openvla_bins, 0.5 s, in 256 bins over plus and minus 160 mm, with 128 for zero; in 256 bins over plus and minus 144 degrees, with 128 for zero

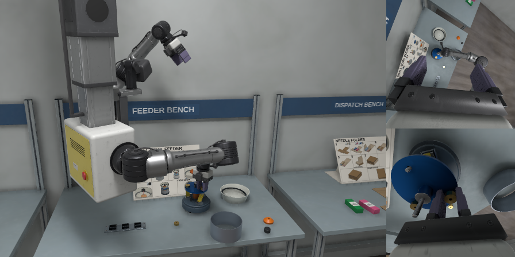R 50 314 1638, -2 96 29, 84 18 -52, 24. L -51 -333 1493, 58 75 31, 40 7 -91, 94. Base. Camera 922, 2 -96 -29

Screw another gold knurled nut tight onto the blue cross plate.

128 128 128 127 179 143 1 128 128 128 128 128 128 255 128 128 128
